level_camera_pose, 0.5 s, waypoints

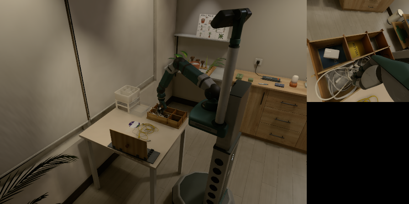R 46 1068 1637, -56 83 -3, 83 55 -7, 0, tips 14 40 125, 24 46 124, 8 46 125. Base. Camera 1151, 0 51 86, 100 0 0
R511767659444583497583555493000t500500500i500500500m500500500 B500500500

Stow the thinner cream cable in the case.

R511771661456587523572549452000t502521492i497493497m497492495
